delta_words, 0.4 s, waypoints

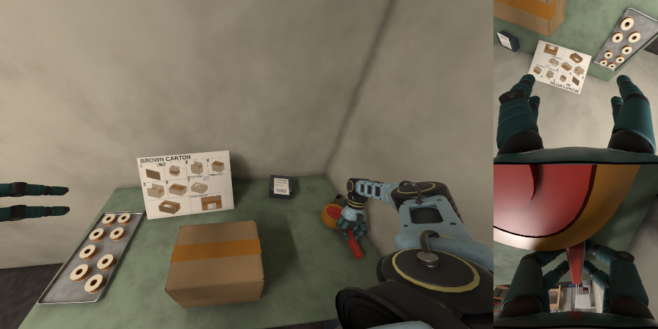R 439 684 374, -3 91 -41, 100 0 -6, 15, tips 18 -15 131, 19 16 130, -19 16 130, -19 -15 130. L -390 249 171, 7 83 55, -92 26 -28, 112, tips 19 66 131, 19 -66 131, -19 -66 131, -19 66 131. Base. Head -27 38. Camera 721, 0 62 78, 100 0 0

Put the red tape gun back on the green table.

R down 1 away 2 tipaway 0 close 15t500521489i500470484m500470484r500532480 L away 1 tipaway 0t500500500i500500501m500500501r500501500 B500500500 E500500
